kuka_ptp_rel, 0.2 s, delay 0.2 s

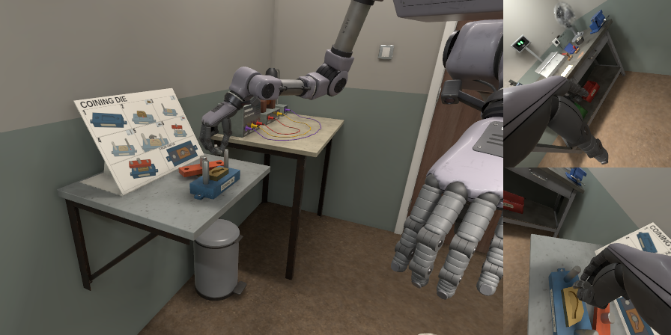R joints -9 20 102 10 -57 18, 438 -395 136, 0 1 -100, 98 -19 0, 15, tips 15 30 124, 22 60 125, 5 61 125, -12 43 56, -28 40 51. L joints 14 1 100 1 -76 0, 550 275 233, 0 0 -100, -100 0 0, 96, tips 15 12 123, 26 -105 124, 5 -106 125, -16 -106 122, -40 -102 103. Torso joints 687. Base. Camera 871 368 417, -56 -75 -36, -81 58 4

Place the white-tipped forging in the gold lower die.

R: PTP_REL {A1 2.25, A2 -3.82, A3 -3.34, A4 -10.66, A5 -4.64, A6 14.35}
R: GRIP(0.5)
